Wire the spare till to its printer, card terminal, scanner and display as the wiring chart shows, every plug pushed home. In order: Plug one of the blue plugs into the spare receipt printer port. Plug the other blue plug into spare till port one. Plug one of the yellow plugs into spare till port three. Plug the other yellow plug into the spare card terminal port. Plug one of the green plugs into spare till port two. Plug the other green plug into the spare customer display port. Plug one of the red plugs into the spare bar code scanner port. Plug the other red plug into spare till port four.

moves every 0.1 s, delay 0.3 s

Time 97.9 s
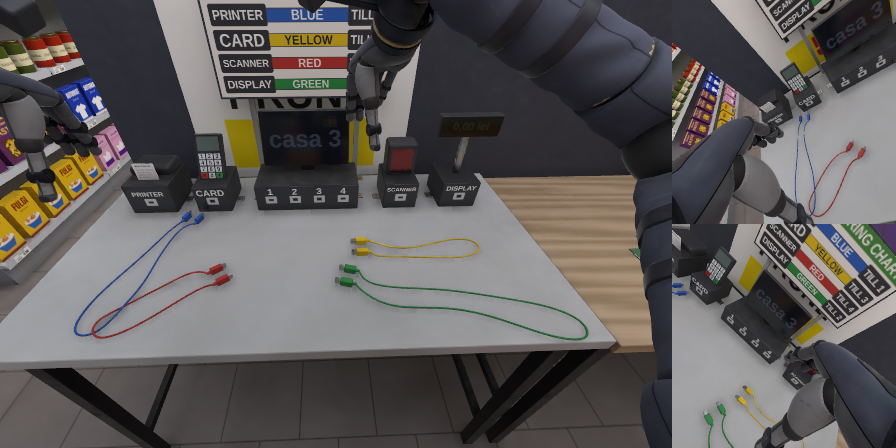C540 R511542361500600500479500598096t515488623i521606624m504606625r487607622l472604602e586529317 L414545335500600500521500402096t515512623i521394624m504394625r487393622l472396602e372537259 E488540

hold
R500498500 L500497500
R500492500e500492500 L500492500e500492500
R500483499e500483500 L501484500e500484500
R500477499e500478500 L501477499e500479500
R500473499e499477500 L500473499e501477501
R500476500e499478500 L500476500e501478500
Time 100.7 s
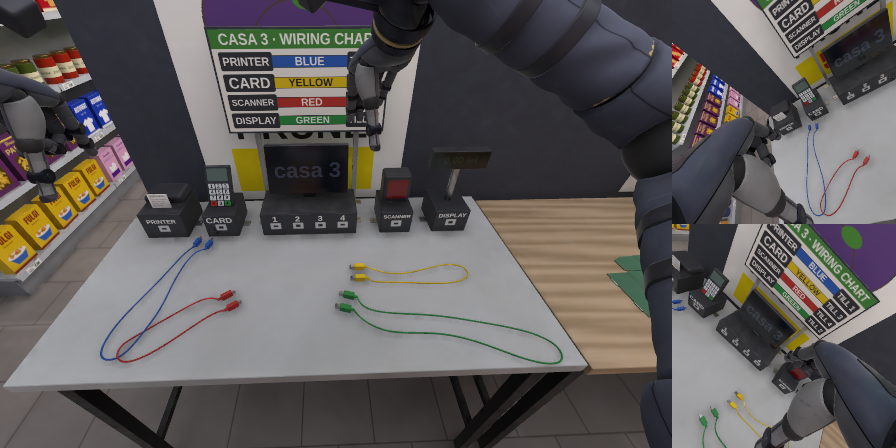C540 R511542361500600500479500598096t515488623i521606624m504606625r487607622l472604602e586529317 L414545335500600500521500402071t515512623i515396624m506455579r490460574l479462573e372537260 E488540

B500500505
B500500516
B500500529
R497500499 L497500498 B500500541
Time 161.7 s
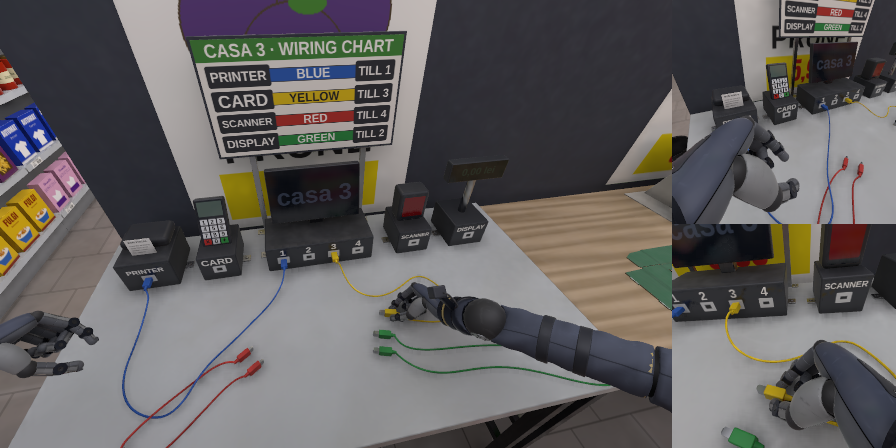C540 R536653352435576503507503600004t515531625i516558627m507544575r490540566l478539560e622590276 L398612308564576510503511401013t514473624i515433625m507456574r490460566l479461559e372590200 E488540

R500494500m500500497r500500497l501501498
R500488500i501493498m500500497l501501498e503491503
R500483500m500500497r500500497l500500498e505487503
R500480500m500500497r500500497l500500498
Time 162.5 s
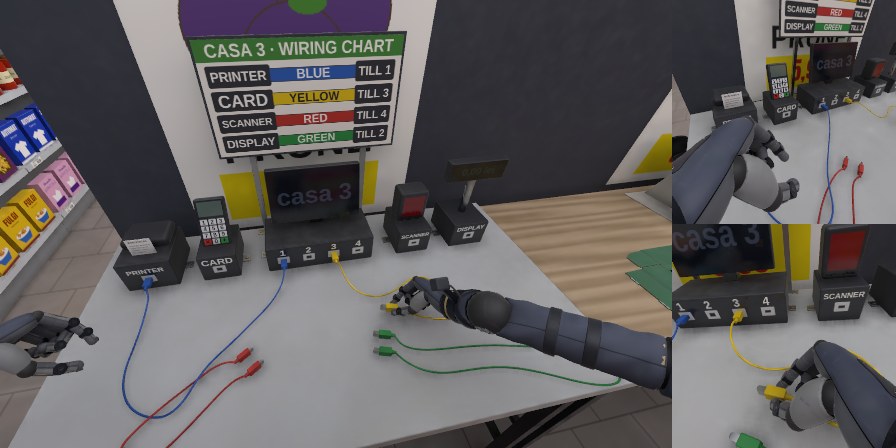C540 R535645352435576503508503600003t515533624i516557626m507544567r490540559l479540554e624584277 L398612308564576510503511401013t514473624i515433625m507456574r490460566l479461559e372590200 E488540

R500494500m500501498r500501499
R500499500
hold
Rr500501499
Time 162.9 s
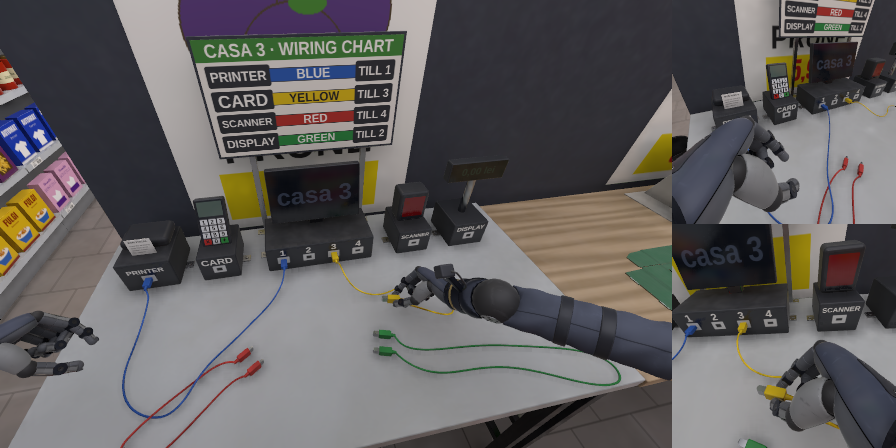C540 R536639352435576503507503600003t515533624i516557626m507544565r490541558l478541552e625581277 L398612308564576510503511401013t514473624i515433625m507456574r490460566l479461559e372590200 E488540

hold
R498496499496500502500
R495488498490499505500
R494485497487498506500
R493488496485498507500t501508498i502491497
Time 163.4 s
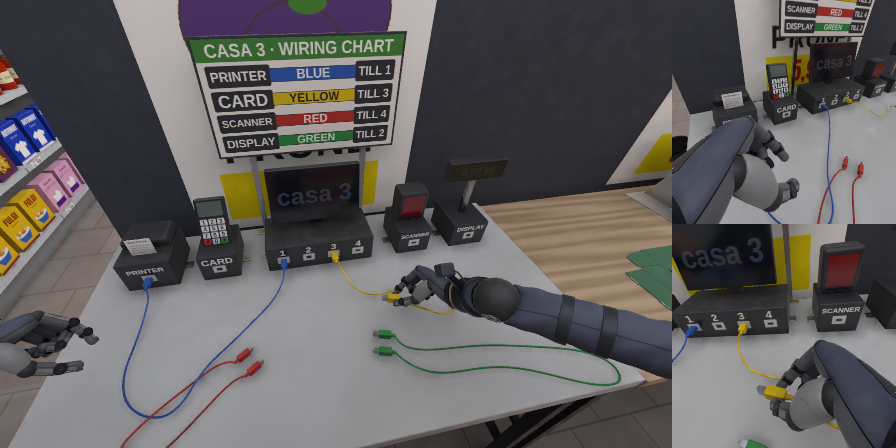C540 R535638352434575502507504600003t515533624i516557626m507545564r490542557l478541552e625580277 L398612308564576510503511401013t514473624i515433625m507456574r490460566l479461559e372590200 E488540

R492490496483499508500t500507498i501492497
R490491496483499508500
R488492496483498507500t501507498
R486492495482498506500
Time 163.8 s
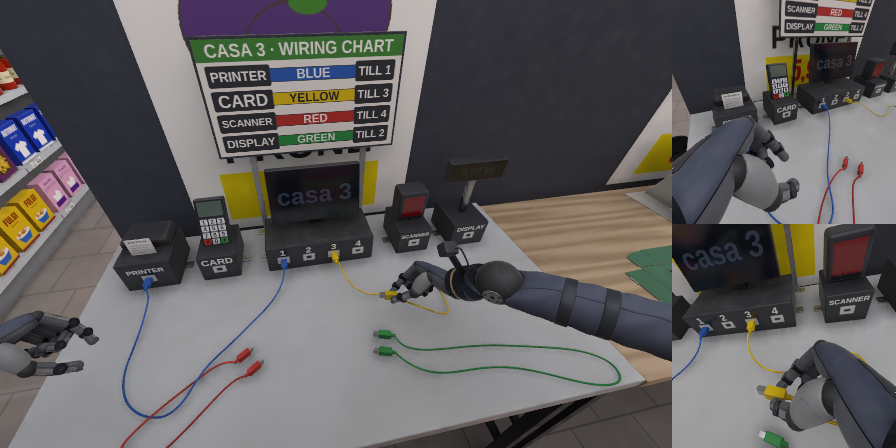C540 R532633350427567486504525597003t515533624i516557626m507545564r490542557l478541552e625577281 L398612308564576510503511401013t514473624i515433625m507456574r490460566l479461559e372590200 E488540

R485492496482499506500i501493498
R484493496482500506500
R482494496482500505500
R480494497482500504500
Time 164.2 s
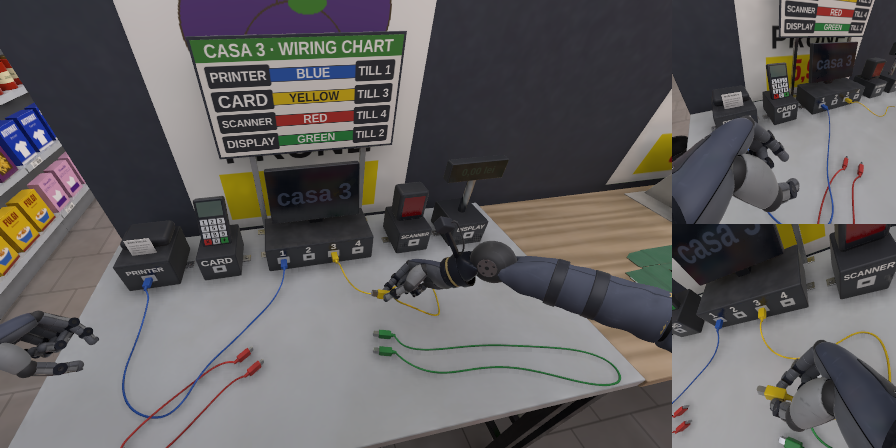C540 R526628348421552468498550586004t515532624i516557625m507545564r490542557l478541552e621579286 L398612308564576510503511401013t514473624i515433625m507456574r490460566l479461559e372590200 E488540

R477495497482500504500
R475496496482501503500
R473497497482502503500
R471497498482502502500
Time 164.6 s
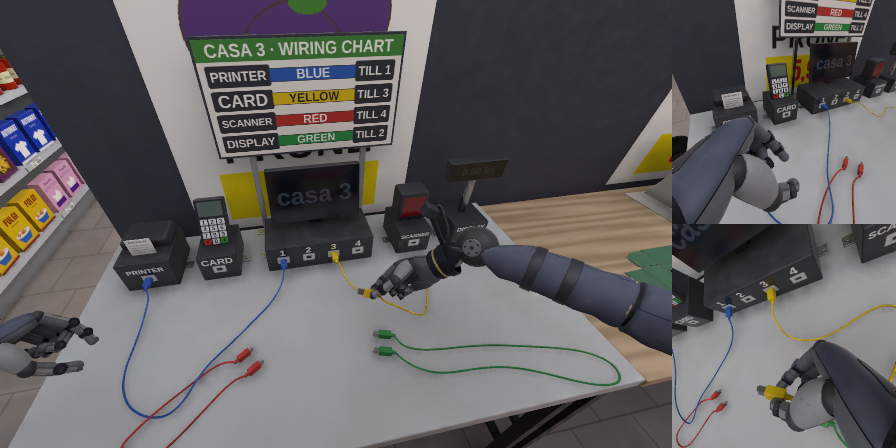C540 R518625346418535456494572569003t515533624i516557626m507545564r490542557l478541552e615584293 L398612308564576510503511401013t514473624i515433625m507456574r490460566l479461559e372590200 E488540

R469498497482503501500
R466499498483504501500
R463500499483505500500
R461501500483506499500
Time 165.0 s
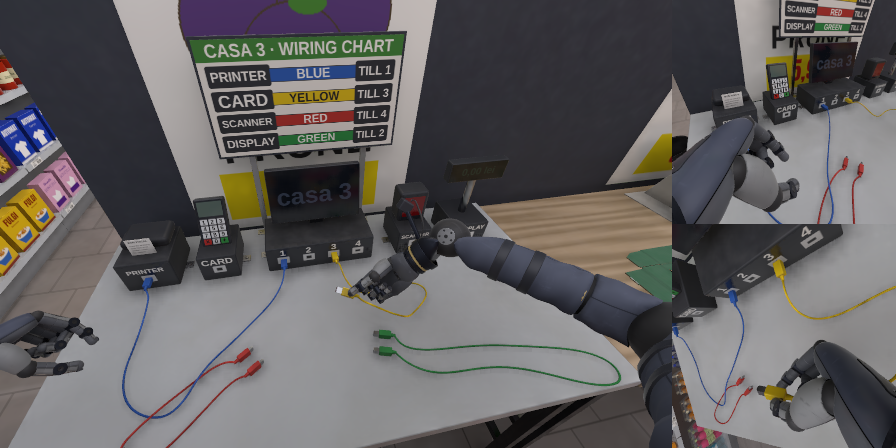C540 R505623344415519450492588547003t515533624i516557626m507545564r490542557l478541552e605588300 L398612308564576510503511401013t514473624i515433625m507456574r490460566l479461559e372590200 E488540

R458503501484508499500e470505517
R456504502485510498500
R455505504486512497500t501508498i501491497
R454507505488513497500t501510497i502490496r499501499l500501499
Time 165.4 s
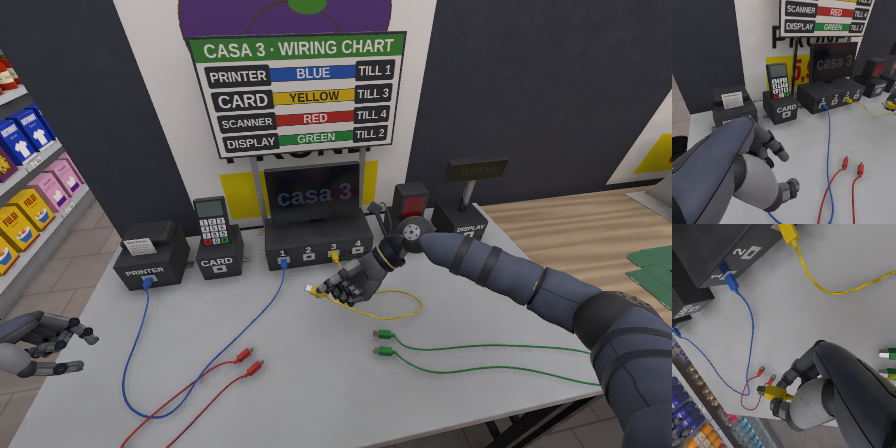C540 R488623344411506455495597522003t515533624i516557626m507545564r490542557l478541552e592592308 L398612308564576510503511401013t514473624i515433625m507456574r490460566l479461559e372590200 E488540

R455508506490514497500t501508498i501491497
R457509507491516496500t501510497i501490496m500500499
R459510509493517496500t502512497i502489496
R461512510495518497500t501513496i502486495
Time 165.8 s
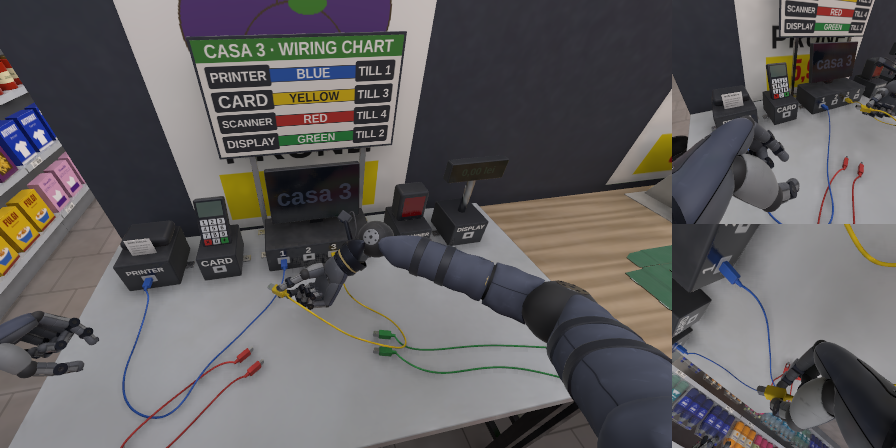C540 R468626347404501471501600502003t515533624i516557625m507545564r490543556l478542551e577595313 L398613308564576510503511401013t514473624i515433625m507456574r490460566l479461559e372590200 E488540

R464513510497519497500t502515495i503485494
R467513511498519497500t502516494i503483493
R471513512499519498500t502516495
R473514512500519499500
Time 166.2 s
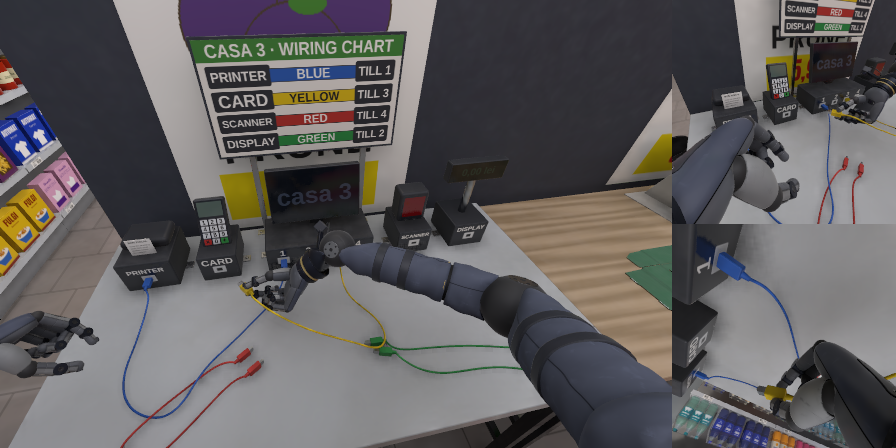C540 R449631352400505496505600491003t515533624i516557625m507545563r490543556l478542551e564595316 L398613308564576510503511401013t514473624i515433625m507456574r490460566l479461559e372590200 E488540

R476515513501519499500
R478515513502519500500
R482514512502517501500
R487513511502515501500
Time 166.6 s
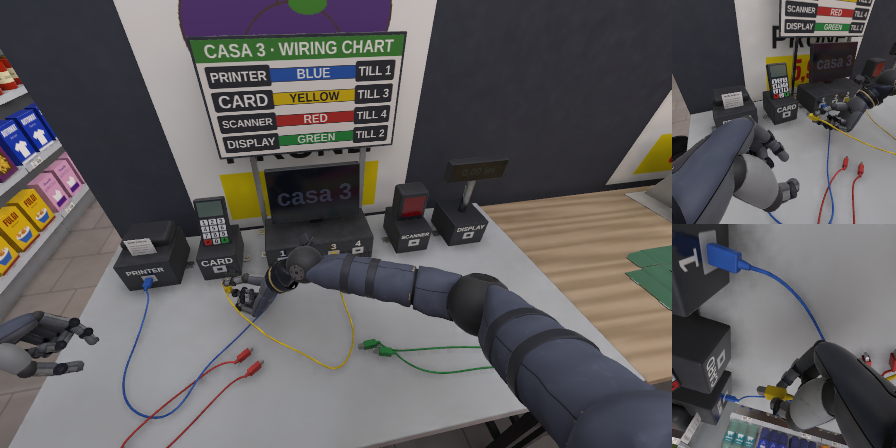C540 R436637358403507524504599489002t515533624i516557625m507545563r490543556l478542551e551596317 L398613308564576510503511401013t514473624i515433625m507456574r490460566l479461559e372590200 E488540

R490512512502511501500
R492513512501506500500
R495510509
R498504504t502514496i503485495
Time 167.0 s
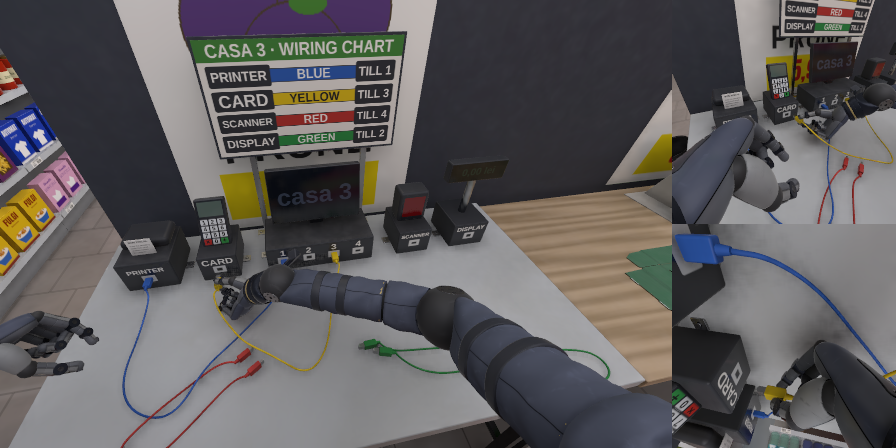C540 R429642364411505545501600491002t515533624i516557625m507545563r489543556l478542551e542600313 L398613308564576510503511401013t514473624i515433625m507456574r490460566l479461559e372590200 E488540

Rt501508498i502490497
Rt501507498i501492497
Ri501491497
Ri501491497m500500501
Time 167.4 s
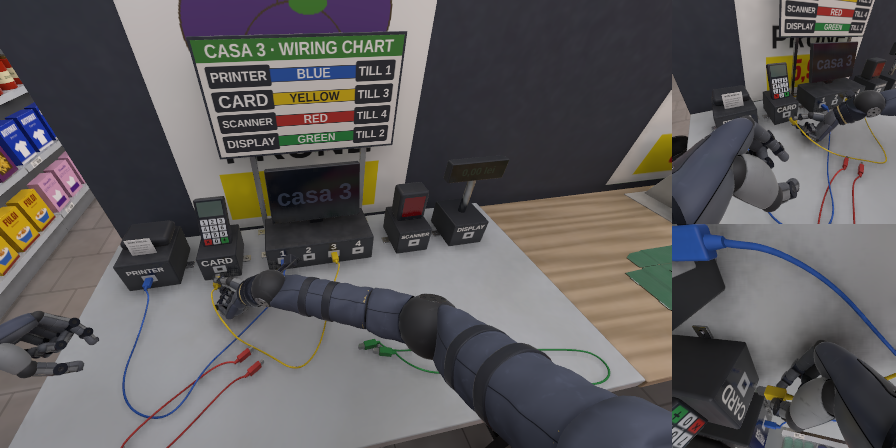C540 R427646368413505549500600491003t515533624i517557626m507545563r490543556l478542551e536601311 L398613308564576510503511401013t514473624i515433625m507456574r490460566l479461559e372590200 E488540

R500501501
R499502505498501501500
R498502510497502501500
R498502510497502501500
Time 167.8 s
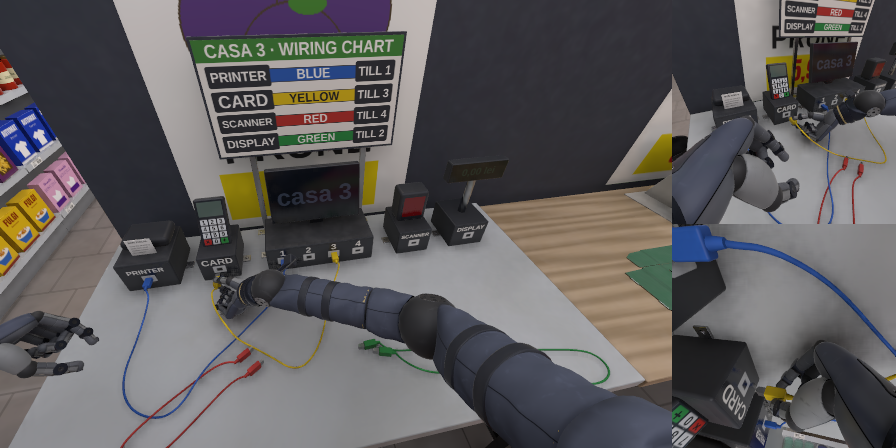C540 R427646368413505549501600491003t515533624i516557626m507545563r490543556l478542551e536601311 L398613308564576510503511401013t514473624i515433625m507456574r490460566l479461559e372590200 E488540

R499501506497502501500
R500501503
R500500501
hold
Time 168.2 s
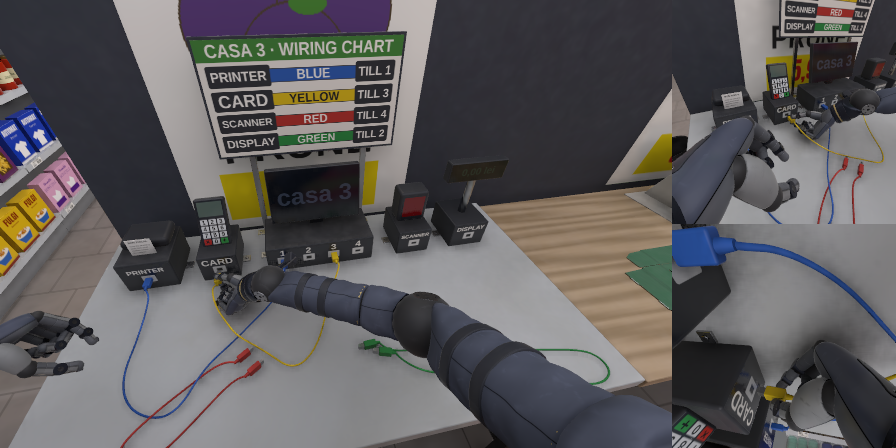C540 R426647371414505551499599488003t515533624i516557626m507545564r490543556l478542551e533600311 L398613308564576510503511401013t514473624i515433625m507456574r490460566l479461559e372590200 E488540

hold
R500500501
hold
R499499502e499496502
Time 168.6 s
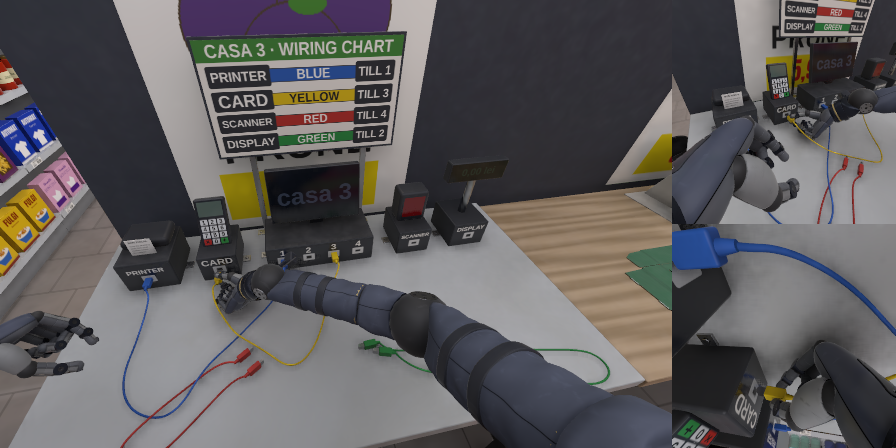C540 R426647372415506552498599486003t515533624i516557626m507545564r490543556l478542551e532599311 L398613308564576510503511401013t514473624i515433625m507456574r490460566l479461559e372590200 E488540

R499499503e498493504
R499499503e497493504
R500500503e497494503
R500500502
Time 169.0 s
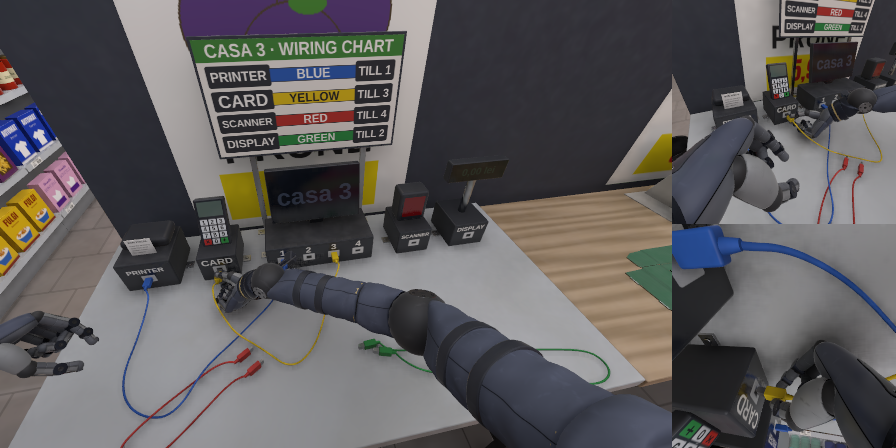C540 R426647373415506552498599487003t515533624i516557626m507545564r489543556l478542551e532598312 L398612308564576510503511401013t514473624i515433625m507456574r490460566l479461559e372590200 E488540

hold
L500500500
hold
R500500501t502510498i502490497r500500501
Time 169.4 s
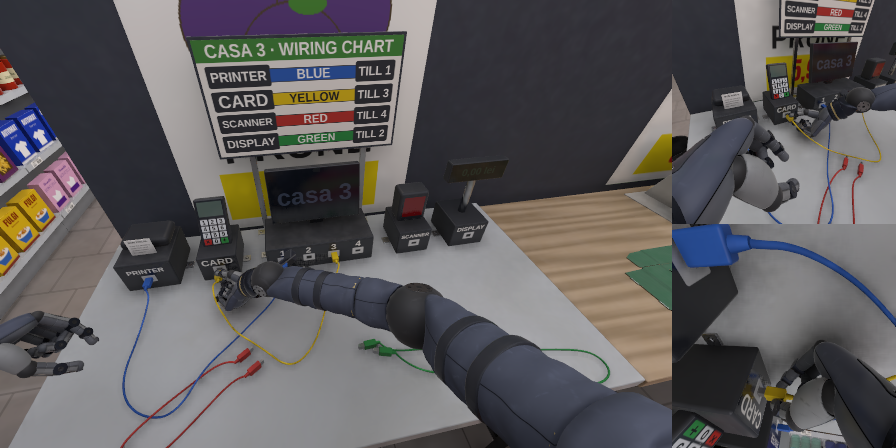C540 R425647374415506552498599486003t514533624i516557626m507545564r490543556l478542551e531596313 L398612308564576510503511401013t514473624i515433625m507456574r490460566l479461559e372590200 E488540

R500499504t502513496i502487495
R499498508t502515496i502485495
R498497510t503517495i503482493m500500499r500500499
R498497511t504519493i504479491
Rt504521492i504475489
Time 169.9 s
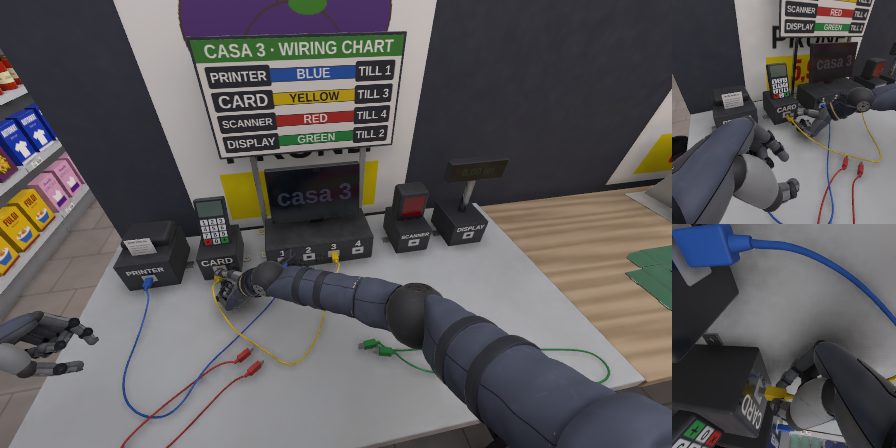C540 R425647374415506552498599486002t514534624i516557626m507545564r490543557l478542551e530596313 L398612308564576510503511401013t514473624i515433625m507456574r490460566l479461559e372590200 E488540

Rt505523491i504472487
Rt506526489i506470485
hold
Rt507530486i507466482
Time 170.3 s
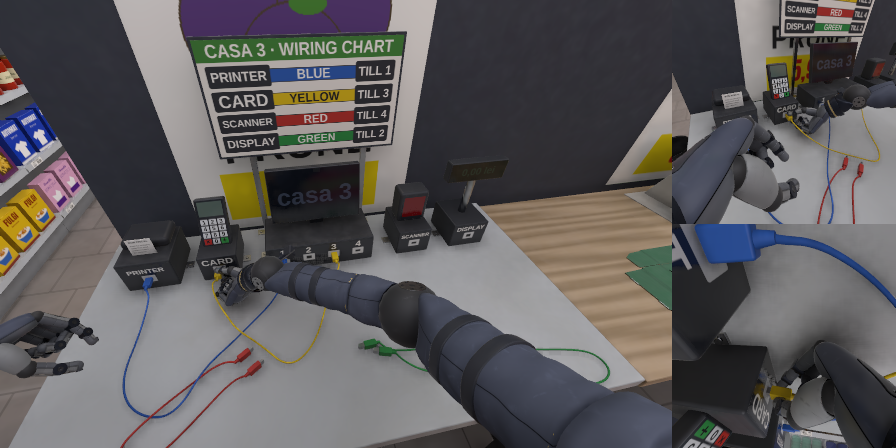C540 R425647377415506552499599486001t512536623i516558626m507545563r490543556l478542551e528595313 L398612308564576510503511401013t514473624i515433625m507456574r490460566l479461559e372590200 E488540

R499497505t507533484i508463479
R499497507t507534483i508462478
R499496508
R499496509
hold
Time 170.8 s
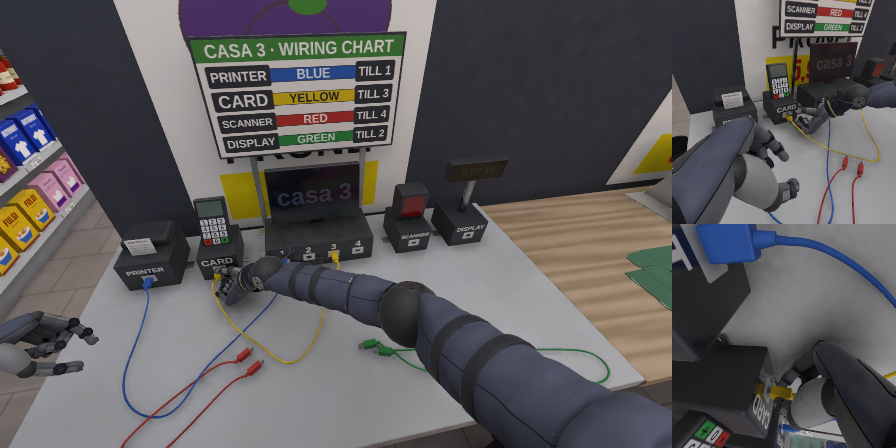C540 R425647377415506552499599486000t512536623i516558626m507545563r490543556l478542551e528595313 L398612308564576510503511401013t514473624i515433625m507456574r490460566l479461559e372590200 E488540

Rt509531484
hold
hold
R499494509
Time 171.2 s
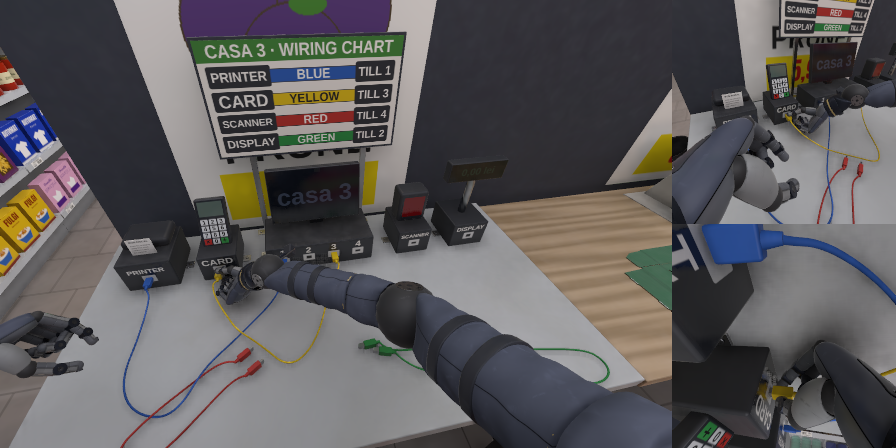C540 R425647378414507551499599486000t510538622i516559626m507545563r490543556l478542551e527595313 L398612308564576510503511401013t514473624i515433625m507456574r490460566l479461559e372590201 E488540

R499493510t510530485
R499493511t509531485
R498493509
hold
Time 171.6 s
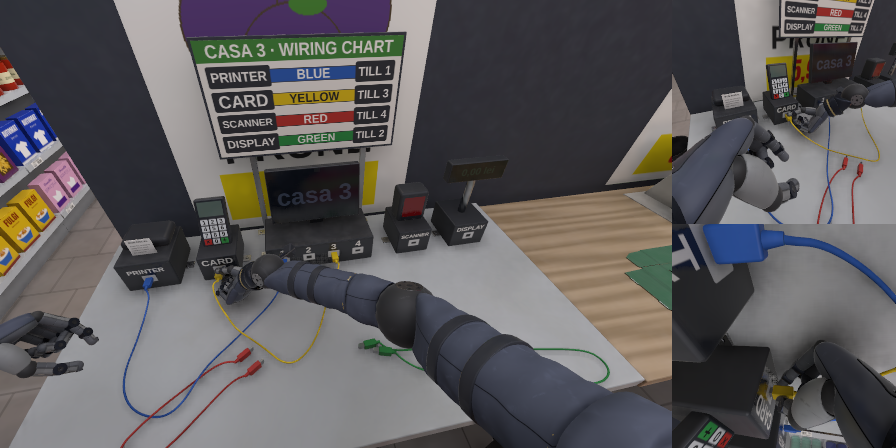C540 R425647378414507551499599485000t510539622i515560626m507545563r490543556l478542551e526595313 L398612308564576510503511401013t514473624i515433625m507456574r490460566l479461559e372590201 E488540

hold
hold
R499498504
R500502500e503499502
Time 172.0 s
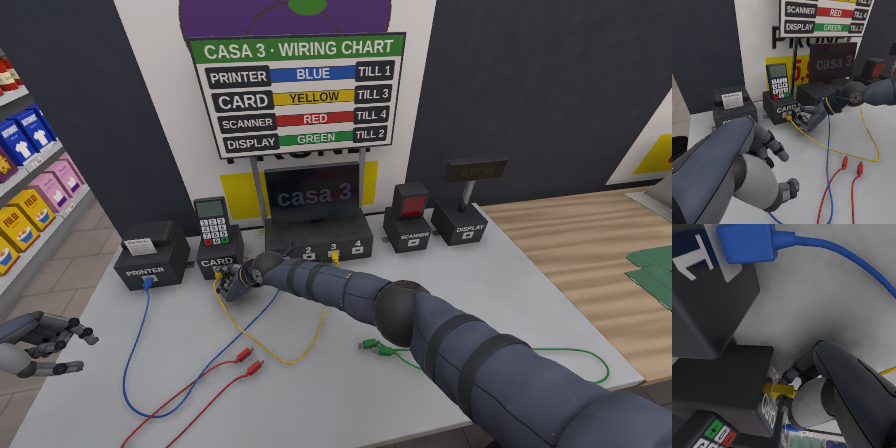C540 R425646379414507551499599485000t510540622i515562627m507545563r490543556l478542551e526594313 L398612308564576510503511401013t514473624i515433625m507456574r490460566l479461559e372590201 E488540

R500502498
R501501498t508531484
hold
Rt508532483i508459477
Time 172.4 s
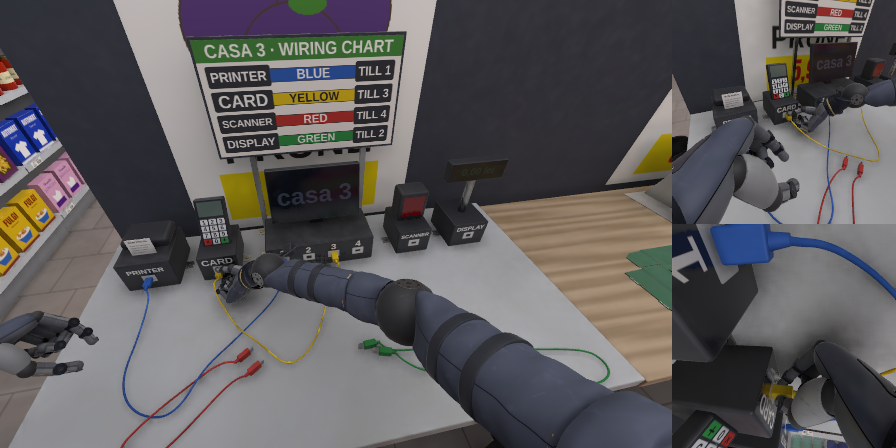C540 R425646378415506552498599486000t511539623i516560626m507545563r490543556l478542551e527594313 L398612308564576510503511401013t514473624i515433625m507456574r490460566l479461559e372590200 E488540

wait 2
Rt508531485i507462480
Rt506521491i505469486m500500502r500499502l500499501
Rt504502499i501491496m499499507r500499504l501499503
Rt504489501i499507499m499500507r500498508l501497506
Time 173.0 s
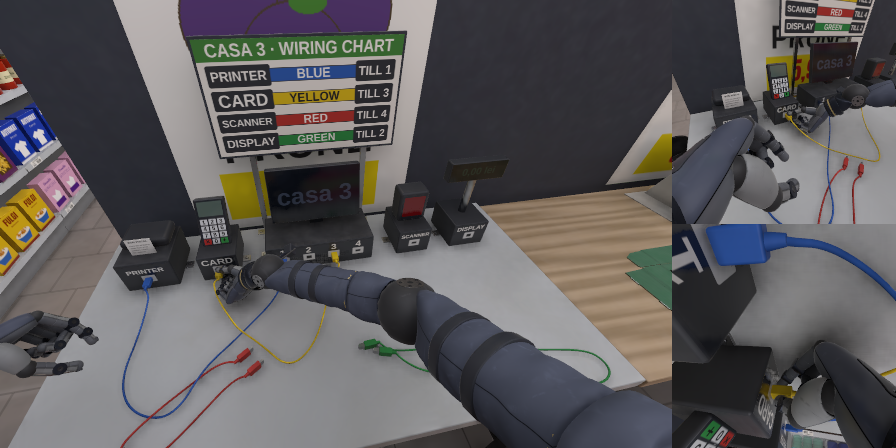C540 R425646378415506552498599486000t511538623i516560626m507545563r490543556l478542551e527594313 L398612308564576510503511401013t514473624i515433625m507456574r490460566l479461559e372590200 E488540

Rt504488501i499510499m500499508l501498507
Rt503488501i499510499
Rt500495501i499505500m500499504r500500502
Rr500500502l500500501
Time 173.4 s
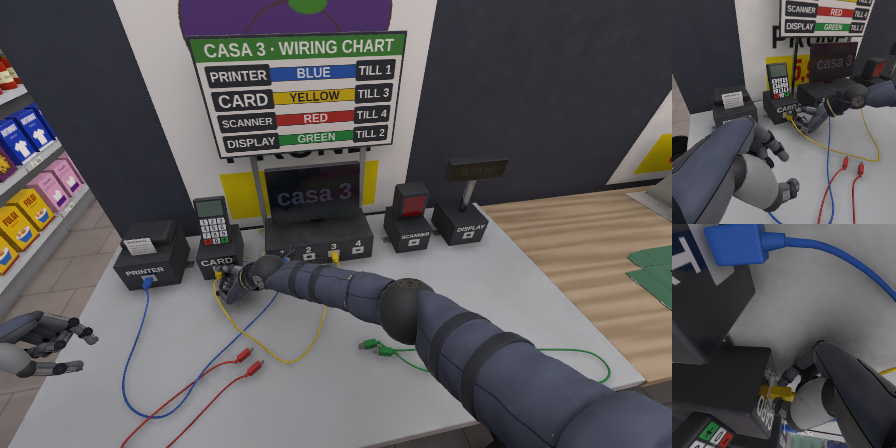C540 R425646378415506552498599486006t514532624i516562625m506544569r490541562l479539555e528594313 L398612308564576510503511401013t514473624i515433625m507456574r490460566l479461559e372590200 E488540

hold
R505501499t500501500
R510501499
R516501498
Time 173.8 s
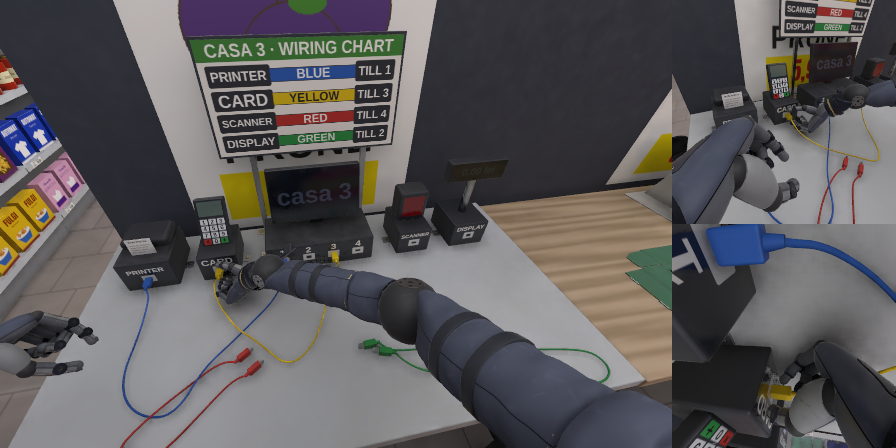C540 R425646378415506552498599486016t515524625i515568625m506543574r490540566l478539559e528594313 L398612308564576510503511401013t514473624i515433625m507456574r490460566l479461559e372590200 E488540

R519499497500499500500
R517490495501496500500
R513480492503493500500
R513478491505488500500i500499500
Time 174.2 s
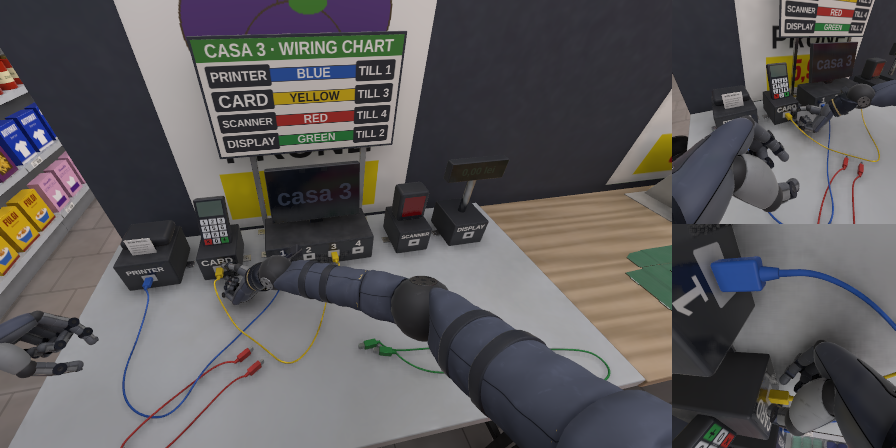C540 R431646377415506552499599486016t515525625i515568625m506543574r490540566l478539559e536594316 L398612308564576510503511401013t514473624i515433625m507456574r490460566l479461559e372590200 E488540

R516482491506485500500
R521485492507484501500
R525487491509484501500
R528488489511484502500
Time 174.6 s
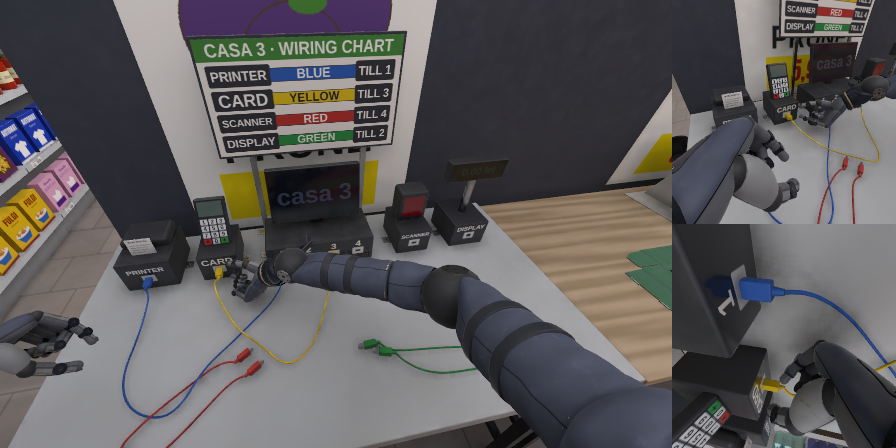C540 R437638373407503537501600493016t515525625i515569625m506543574r490540566l478539559e548591319 L398612308564576510503511401013t514473624i515433625m507456574r490460566l479461559e372590200 E488540

R529489488511485502500
R531490488512487502500
R533491488514488503500
R535493487514488503500
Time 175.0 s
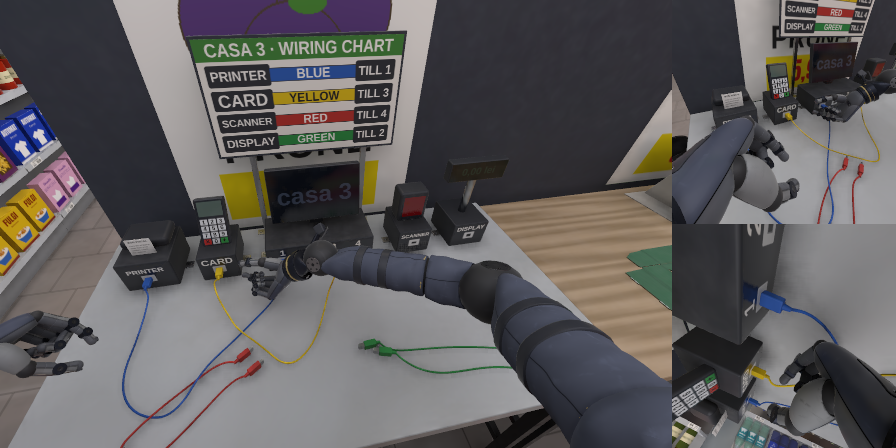C540 R449632367401498515499600508016t515525625i515568625m506543574r490540566l478539559e564591319 L398612308564576510503511401013t514473624i515433625m507456574r490460566l479461559e372590200 E488540

R536494487515489502500
R537495487516490501500
R537496487516491501500
R537497487517492501500
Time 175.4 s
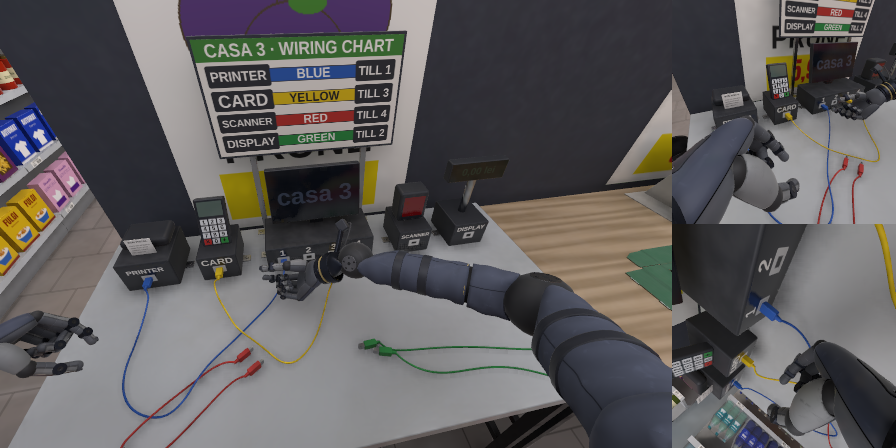C540 R464629361400493497493596529016t515525625i515568625m506543574r490540566l478539559e581593313 L398612308564576510503511401013t514473624i515433625m507456574r490460566l479461559e372590200 E488540

R537497487517493500500
R536498487517494499500
R535499487517494498500
R534499488517495497500
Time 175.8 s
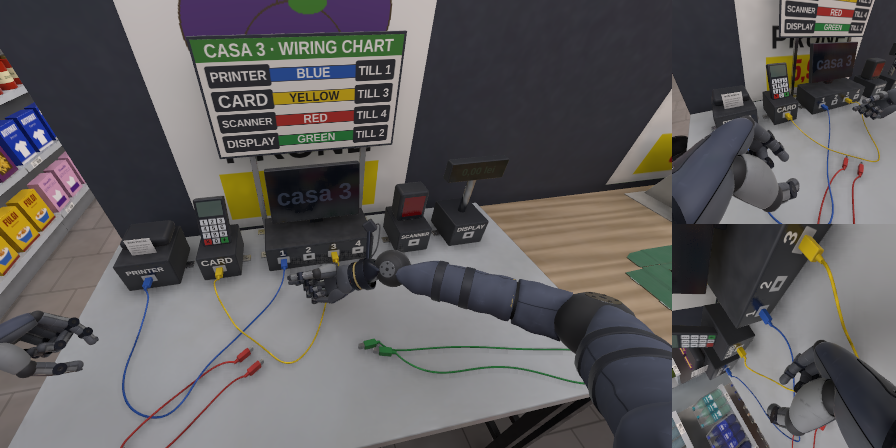C540 R479628355401495484488587548016t515525625i515568625m506543574r490540566l478539559e592594306 L398612308564576510503511401013t514473624i515433625m507456574r490460566l479461559e372590200 E488540

R533499488517495496500
R532501488517495495500
R531501489517496495500
R529501489516496494500
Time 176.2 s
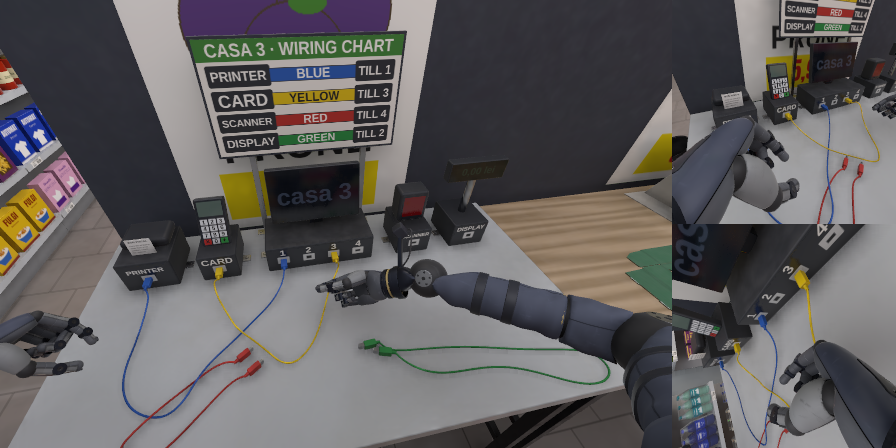C540 R496627348403507476487570570016t515525625i515568625m506543574r490540566l478539559e609591295 L398612308564576510503511401013t514473624i515433625m507456574r490460566l479461559e372590200 E488540

R528502489516496493500
R526502490516496492500
R524502491515496491500
R522503491514496490500
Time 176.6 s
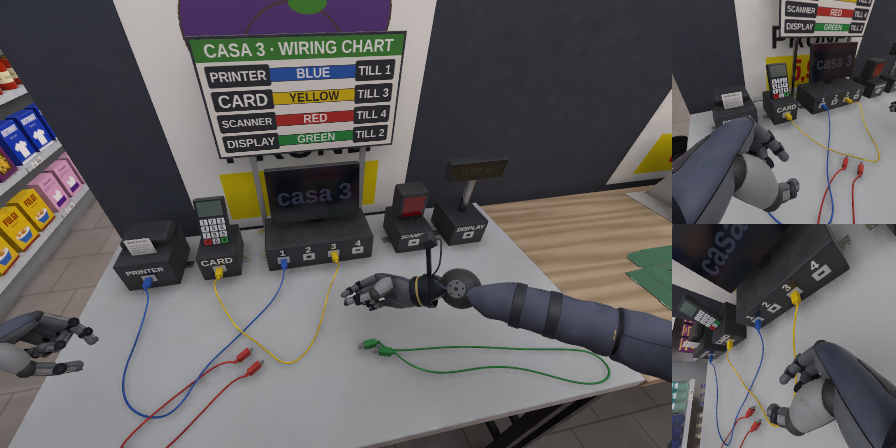C540 R508628344406521474488553584016t515525625i515568625m506543574r490540566l478539559e616587288 L398612308564576510503511401013t514473624i515433625m507456574r490460566l479461559e372590200 E488540

R520504491514496490500
R518504492514495489500
R516504493513495489500
R514504493512496488500
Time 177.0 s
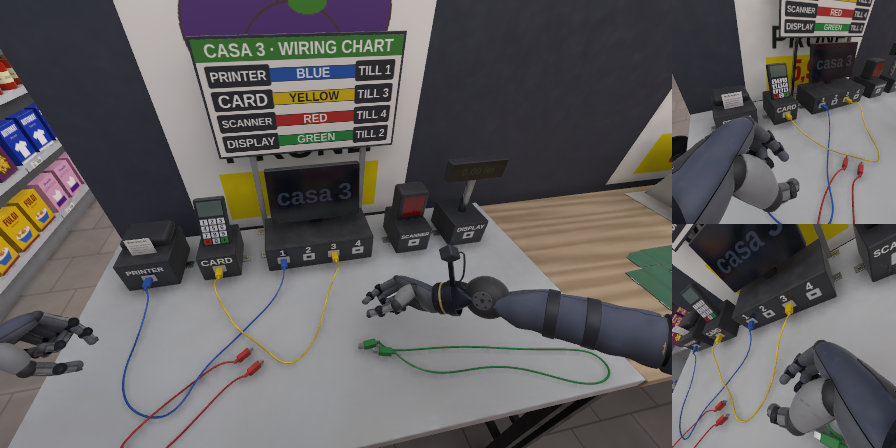C540 R520631339413543476489532594016t515525625i515568625m506543574r490540566l478539559e624579280 L398612308564576510503511401013t514473624i515433625m507456574r490460566l479461559e372590200 E488540

R513505493512496487500
R511505494512495487500
R508505495511495487500
R506505496509495488500
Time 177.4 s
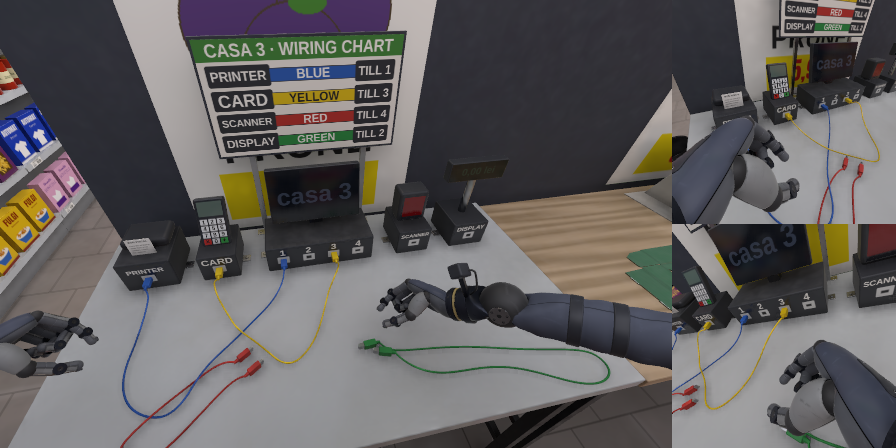C540 R528634336425563480487515598016t515525625i515568625m506543574r490540566l478539559e628574276 L398612308564576510503511401013t514473624i515433625m507456574r490460566l479461559e372590200 E488540

R504505498507496490500
R503509497504498494500
R502513497501499498500
R502509498
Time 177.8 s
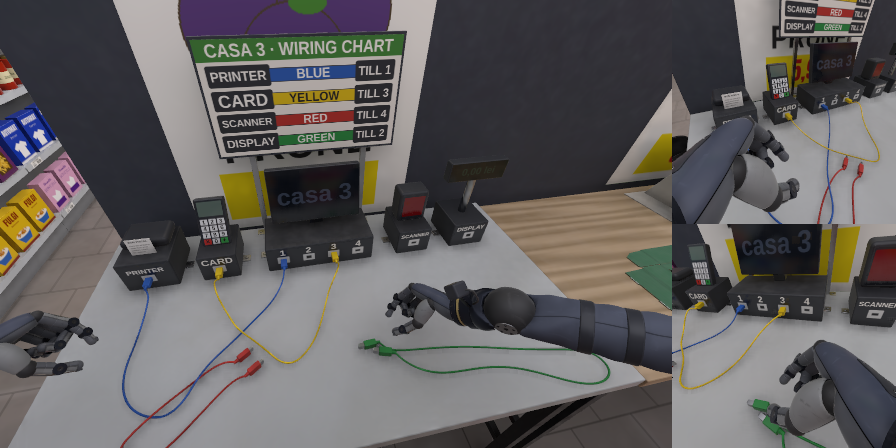C540 R531636335439577485482504598016t515525625i515568625m506543574r490540566l478539559e628573275 L398612308564576510503511401013t514473624i515433625m507456574r490460566l479461559e372590200 E488540

hold
R500500500
hold
R498500500
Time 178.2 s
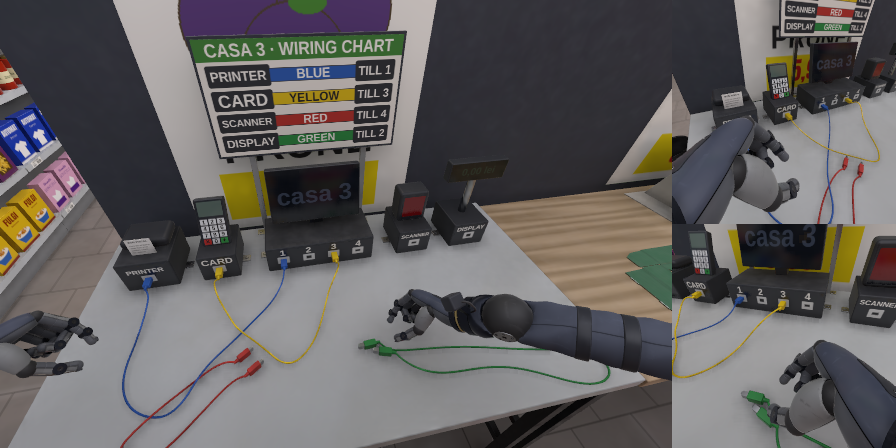C540 R532640334440579485481504598016t515525625i515568625m506543574r490540566l478539559e628574275 L398612308564576510503511401013t514473624i515433625m507456574r490460566l479461559e372590200 E488540

R492502499500499501500
R485504497500497502500
R479508497500496503500
R477512499499496503500
R478516499
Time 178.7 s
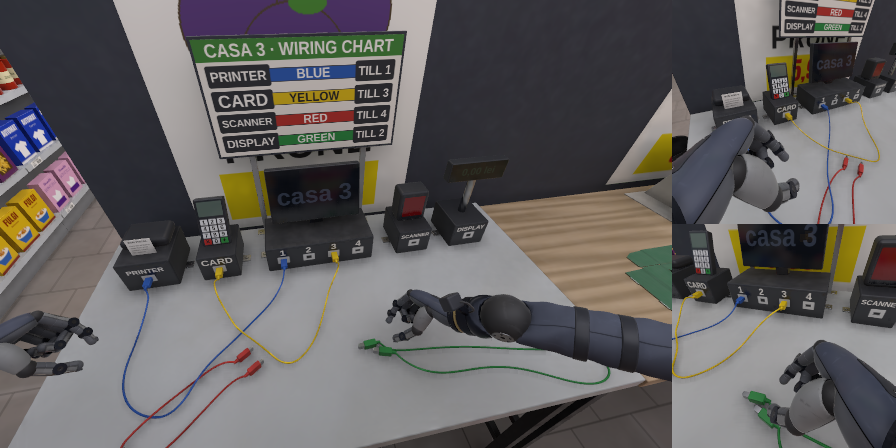C540 R530640334440578485480503598016t515525625i515568625m506543574r490540566l478539559e627576275 L398612308564576510503511401013t514473624i515433625m507456574r490460566l479461559e372590200 E488540

R480518499500499501500
R486518499
R491515499
R495511499
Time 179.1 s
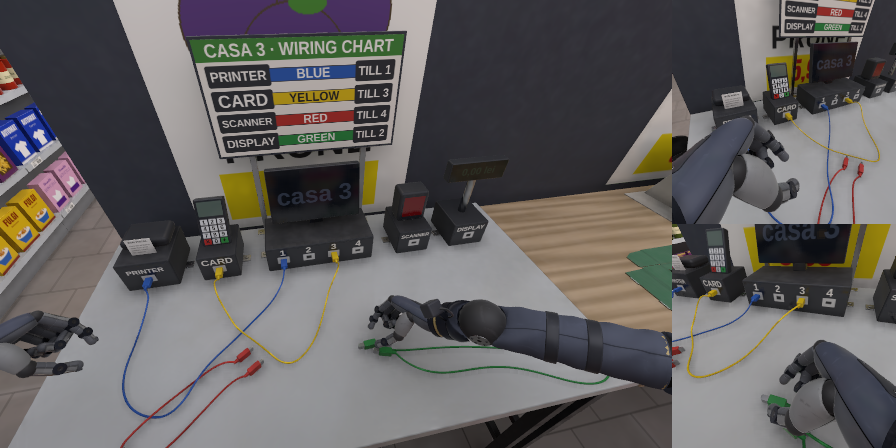C540 R519647333438576481475504597016t515525625i515568625m506543574r490540566l478539559e621587280 L398612308564576510503511401013t514473624i515433625m507456574r490460566l479461559e372590200 E488540

R498507500
R503503501
R507501501
R510500500
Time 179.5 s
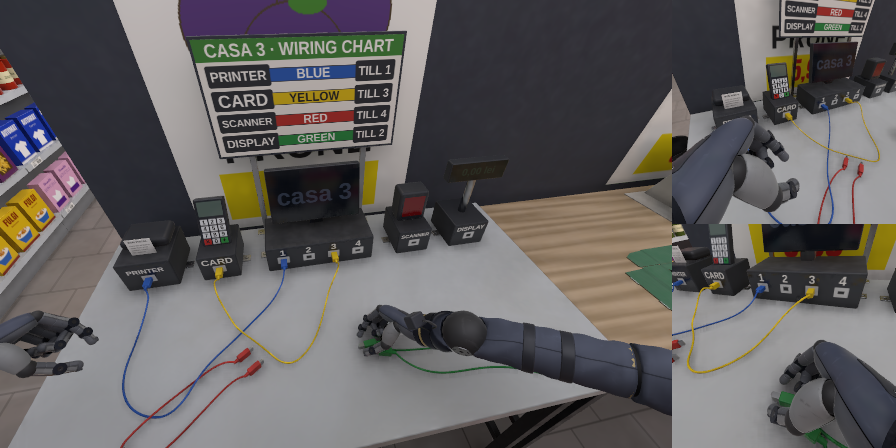C540 R516652333437576481475503597016t515525625i515568625m506543574r490540566l478539559e619592280 L398612308564576510503511401013t514473624i515433625m507456574r490460566l479461559e372590200 E488540

R511500499
R509500500
R506501501
hold
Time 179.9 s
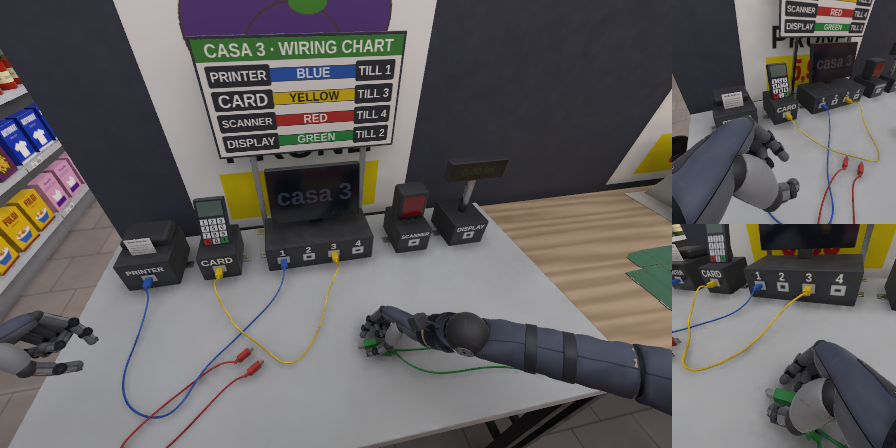C540 R519653333437576481475503597016t515525625i515568625m506543574r490540566l478539559e621589279 L398612308564576510503511401013t514473624i515433625m507456574r490460566l479461559e372590200 E488540

hold
hold
hold
R501500501
